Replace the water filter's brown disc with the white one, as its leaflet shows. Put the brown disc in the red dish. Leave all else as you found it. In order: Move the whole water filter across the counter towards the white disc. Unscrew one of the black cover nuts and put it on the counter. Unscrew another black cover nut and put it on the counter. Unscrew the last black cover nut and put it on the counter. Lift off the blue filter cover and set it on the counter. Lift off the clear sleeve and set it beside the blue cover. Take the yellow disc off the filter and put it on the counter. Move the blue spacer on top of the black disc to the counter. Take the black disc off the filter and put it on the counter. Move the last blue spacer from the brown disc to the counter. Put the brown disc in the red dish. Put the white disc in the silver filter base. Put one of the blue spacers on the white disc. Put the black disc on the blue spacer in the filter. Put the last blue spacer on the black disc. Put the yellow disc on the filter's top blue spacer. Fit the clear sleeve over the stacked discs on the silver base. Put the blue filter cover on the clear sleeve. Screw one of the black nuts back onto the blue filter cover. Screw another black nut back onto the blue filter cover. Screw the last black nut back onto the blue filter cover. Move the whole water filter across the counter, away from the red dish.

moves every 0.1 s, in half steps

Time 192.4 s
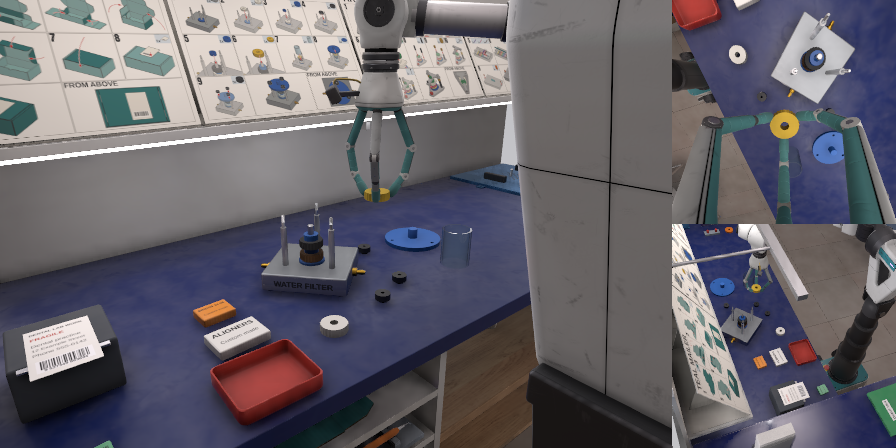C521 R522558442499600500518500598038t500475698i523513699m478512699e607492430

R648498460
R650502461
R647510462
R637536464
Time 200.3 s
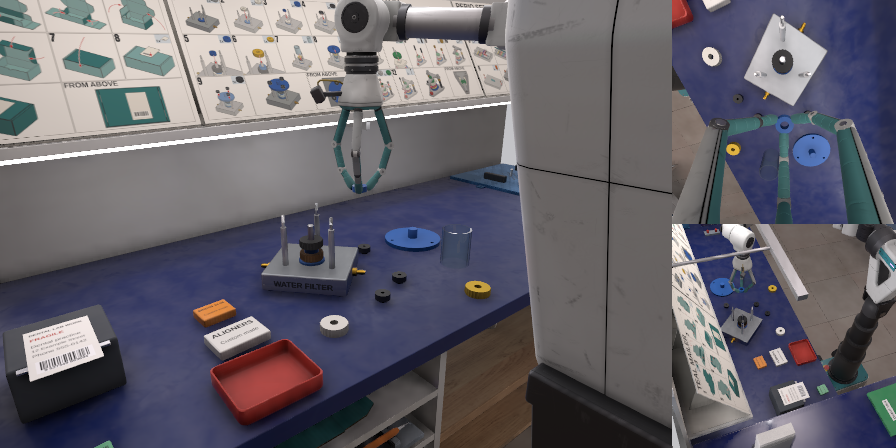C521 R514560460499600500518500598022t500483699i516509699m485508699e600492431

R599604535
R561630521
R531642510500500498500
R510632502
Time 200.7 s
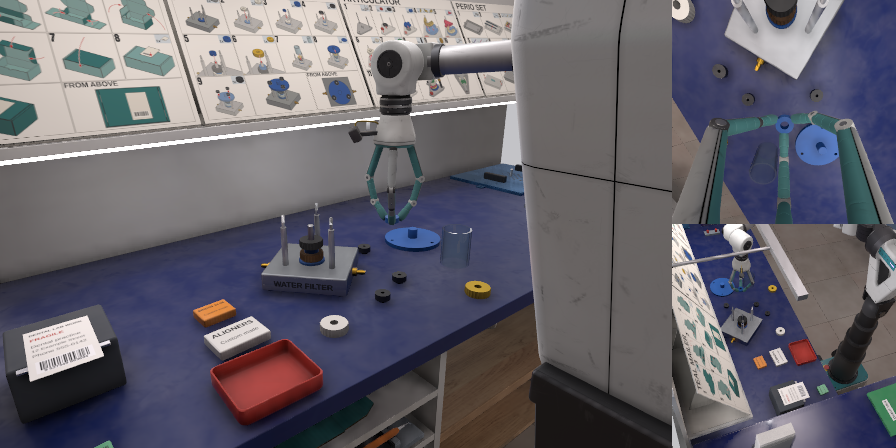C521 R528581465500600500518500598022t500483699i516509699m485508699e609499429

R501616496
R499590496i488492496m512495496
R499564496
R498536498
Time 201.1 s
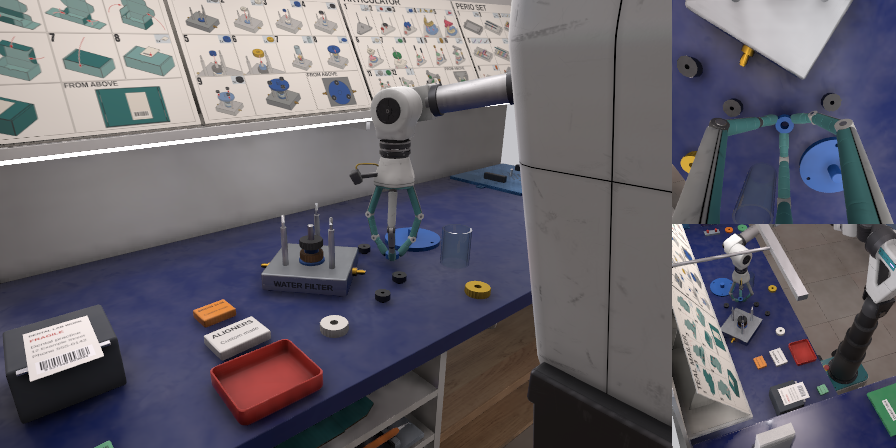C521 R529599465501600500518500598022t500483699i516509699m486509699e607506428

R500514498
hold
hold
R501498496500498500500t500507498i490494496m509496497
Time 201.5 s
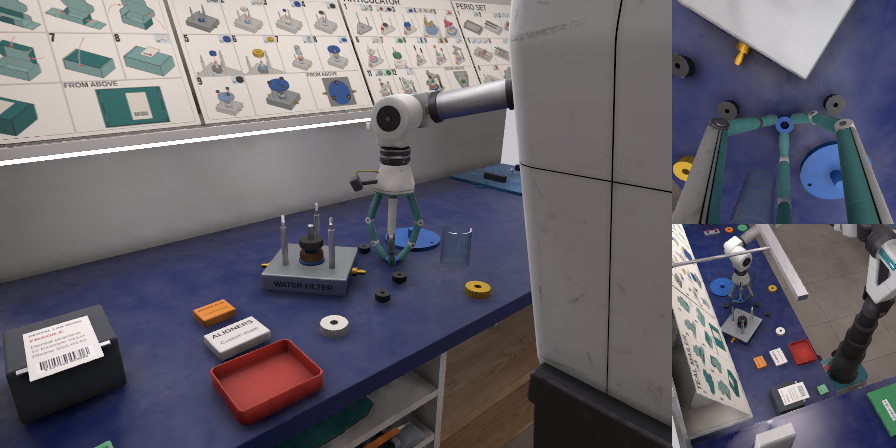C521 R529601465500600500518500598022t500483699i516509699m486509699e607507428

R501498496500494500500t500502499i497498499m503499499
Rt500499500i501500500m499500500
R500496498500496500500t500499500i501500500m499501500
R498494498500498500500t500498500i502501500m498501500
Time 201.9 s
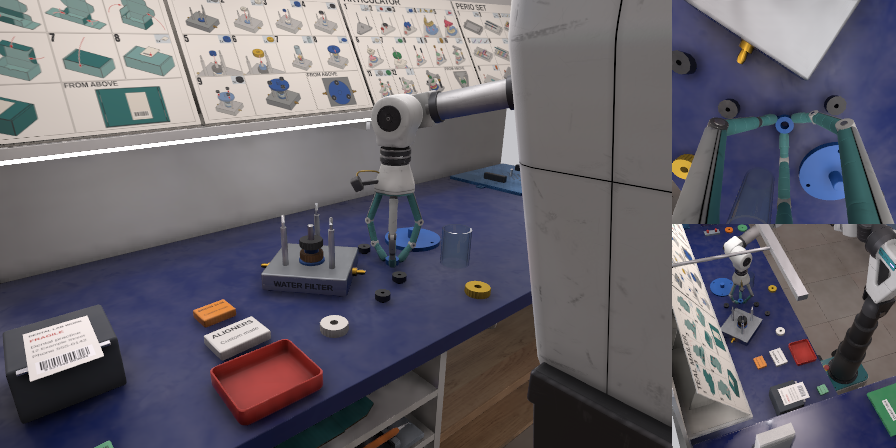C521 R529601465500600500515500599025t500481699i517509699m484509699e607507428

R498488498t500498500i502501500m498501500
R498472498t500494500i505503500m495503500
R501450496t500489500i509506500m490506500
R501416496t500489500i509506500m489506500e514462503
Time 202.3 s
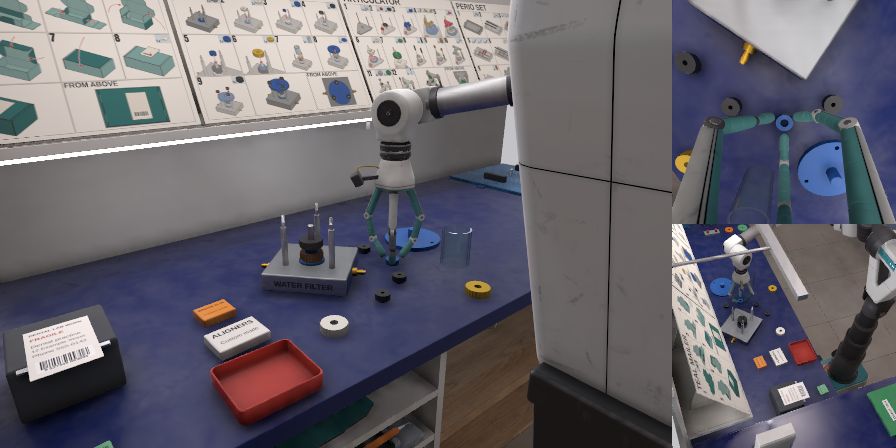C521 R529597465500600500515500599038t500474699i523513699m479513699e608506428

R499388496t500493500
R489364494t500497501
R476356487500502500500
R446364476
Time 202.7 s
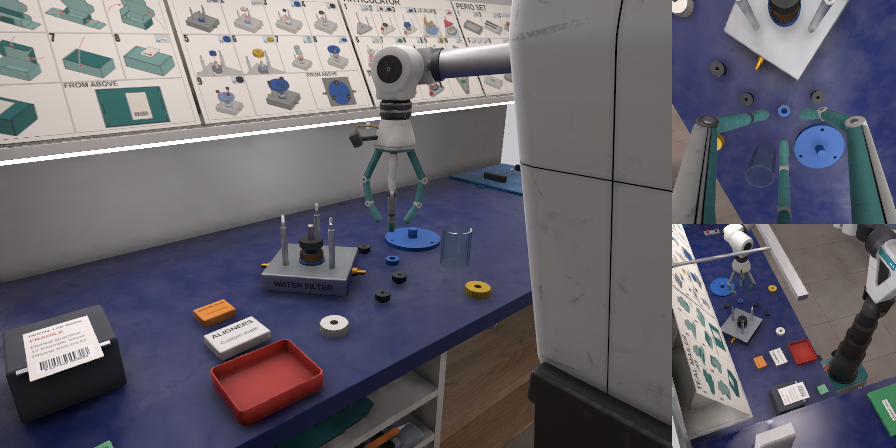C521 R527576465500600500515500599053t500467699i529517699m471517699e609497429

R413386464
R381422452500502498500
R362454446500504498500
R356482441
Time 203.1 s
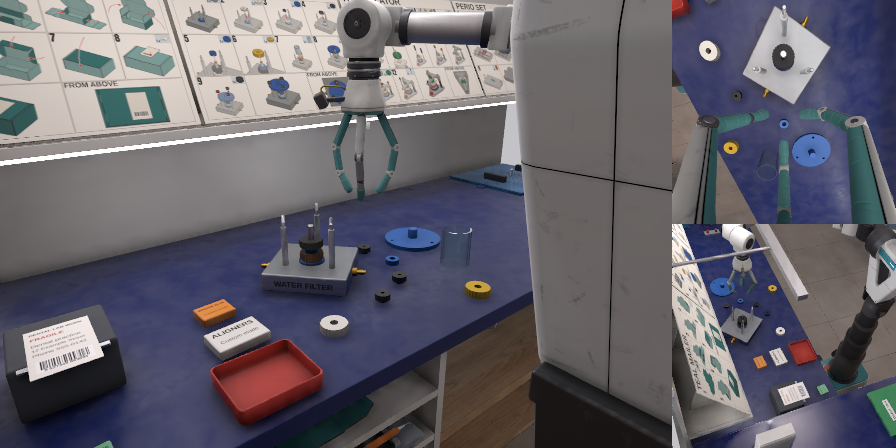C521 R510561458500600500516500599054t500467700i529517699m471517699e595492432

R364494444
R393508454500502502500
R427518466
R465518481
